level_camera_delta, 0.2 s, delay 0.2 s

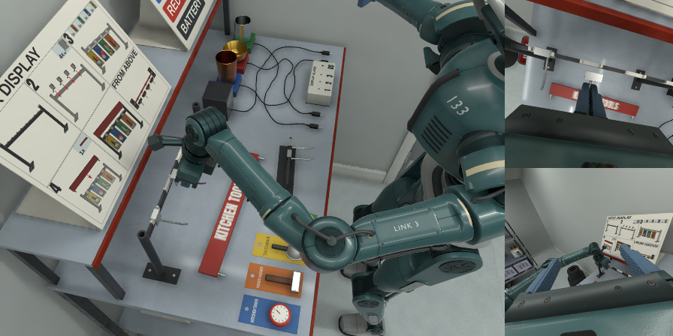R 160 384 687, -75 7 -65, -65 0 76, 110. L -147 737 491, -30 95 6, 20 0 98, 3. Base. Camera 954, 0 81 58, 100 0 0

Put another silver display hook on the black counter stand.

R500500500 L491495495500500501497 B500500500
